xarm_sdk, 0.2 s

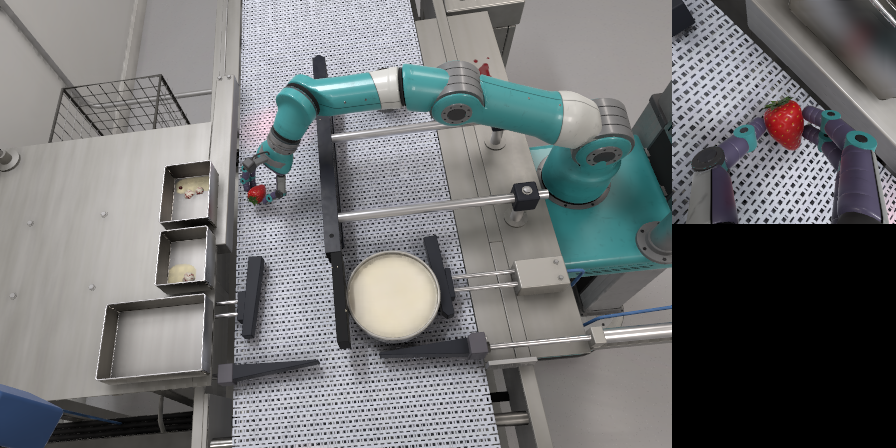R 712 2 42, 54 27 -80, 68 -70 22, 30, tips 0 -22 122, 10 22 123, -10 22 123. Camera 495 550 903, 7 -47 -88, -99 7 -11
arm.set_servo_cartesian([712.4, 1.6, 42.4, 164.6, -33.9, 52.8])
arm.set_gripper_position(240)
arm.move_thumb(0.0, -22.4, 122.2)
arm.move_index(9.7, 22.2, 123.3)
arm.move_middle(-9.7, 21.6, 123.3)

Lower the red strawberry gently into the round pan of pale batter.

arm.set_servo_cartesian([713.4, 1.4, 72.4, 164.7, -33.9, 52.8])
arm.set_gripper_position(208)
arm.move_thumb(0.0, -20.5, 122.1)
arm.move_index(9.7, 20.8, 122.9)
arm.move_middle(-9.7, 19.9, 123.1)
